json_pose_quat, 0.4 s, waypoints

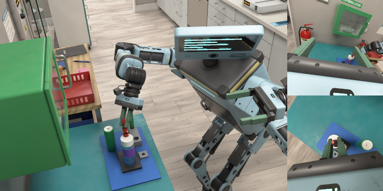R 577 -25 235, 50 28 -82, 48 -88 0, 14. L 384 386 483, 90 -42 -7, -42 -91 4, 110. Base. Camera 961 872 1039, -39 -72 -57, -85 52 -7
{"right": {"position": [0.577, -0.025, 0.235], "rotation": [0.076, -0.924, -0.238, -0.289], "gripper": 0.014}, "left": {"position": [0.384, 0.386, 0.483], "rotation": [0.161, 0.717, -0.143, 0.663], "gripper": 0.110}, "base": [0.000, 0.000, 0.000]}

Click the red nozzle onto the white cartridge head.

{"right": {"position": [0.578, -0.025, 0.223], "rotation": [0.078, -0.924, -0.238, -0.289], "gripper": 0.009}}
